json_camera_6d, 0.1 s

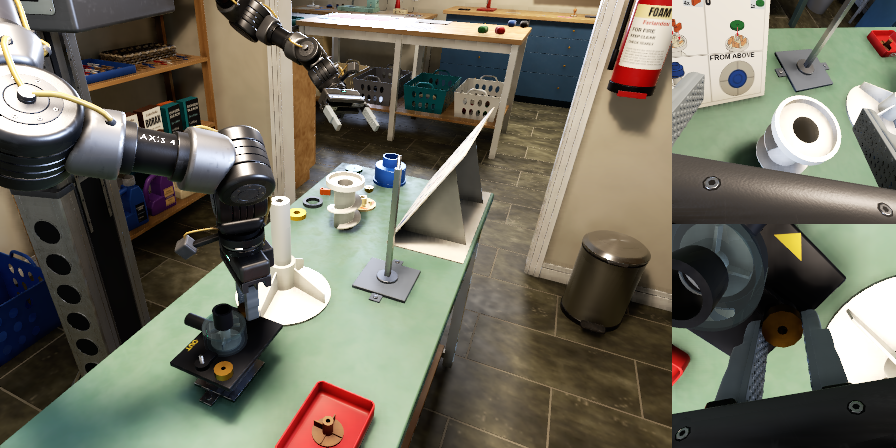R -148 139 766, -3 86 51, -49 -45 74, 26. L 53 -256 1172, 41 78 -48, -83 10 -54, 110. Base. Camera 1356, 2 -86 -51
{"right": {"position": [-0.148, 0.139, 0.766], "rotation": [-0.869, 0.229, -0.438, -0.493, -0.453, 0.743], "gripper": 0.026}, "left": {"position": [0.053, -0.256, 1.172], "rotation": [0.372, -0.623, -0.688, -0.835, 0.099, -0.542], "gripper": 0.110}, "base": [0.000, 0.000, 0.000]}

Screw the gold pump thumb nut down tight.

{"right": {"position": [-0.148, 0.138, 0.764], "rotation": [-0.991, 0.042, -0.124, -0.128, -0.507, 0.852], "gripper": 0.022}, "left": {"position": [0.053, -0.256, 1.172], "rotation": [0.372, -0.624, -0.687, -0.835, 0.099, -0.542], "gripper": 0.110}, "base": [0.000, 0.000, 0.000]}
